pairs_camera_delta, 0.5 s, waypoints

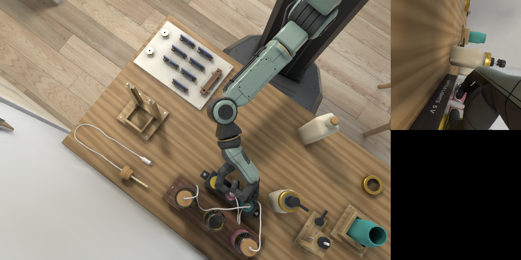R 104 197 962, -36 87 34, 89 43 -16, 14, tips 22 33 128, 23 79 130, 8 52 87, -13 48 78. Camera 1032, 0 -19 -98

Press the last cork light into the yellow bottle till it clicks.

position x=+3 y=-7 z=-5 grip=-1 thumb thumb_x=+0 thumb_y=+0 thumb_z=+0 index index_x=+0 index_y=+0 index_z=+0 middle middle_x=+0 middle_y=+0 middle_z=+2 ring ring_x=+0 ring_y=+0 ring_z=+2
